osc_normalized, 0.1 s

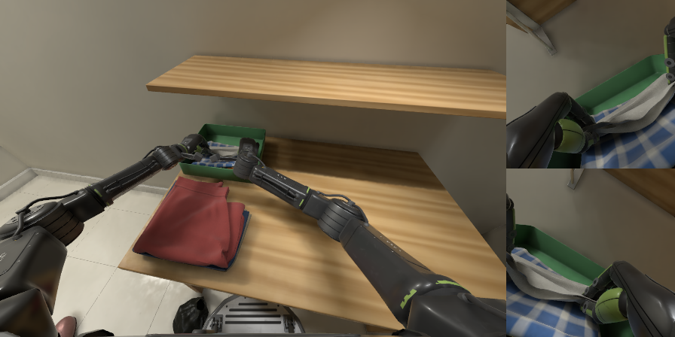R 659 40 56, 52 8 -85, 85 -14 51, 0, tips 16 36 125, 22 51 126, 5 50 127, -12 47 122, -28 49 109. L 685 209 51, 47 -24 -85, -85 14 -51, 0, tips 14 -39 125, 19 -55 126, 4 -53 126, -12 -45 120, -28 -49 110. Base. Head 0 46. Camera 104 2 534, 69 0 -72, 0 -100 0

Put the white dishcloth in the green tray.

[0.000, 0.000, -0.003, 0.000, 0.000, 0.000, 0.99, 0.000, 0.000, 0.000, 0.000, 0.000, 0.000, 0.000, 0.000, 0.000, 0.000, 0.000, 0.000, 0.000, 0.000, 0.000, -0.002, 0.000, 0.000, 0.000, 0.000, 0.000, 1.00, 0.000, 0.000, 0.000, 0.000, 0.000, 0.000, 0.000, 0.000, 0.000, 0.000, 0.000, 0.000, 0.000, 0.000, 0.000, 0.000, 0.000, 0.000, 0.000, 0.000]
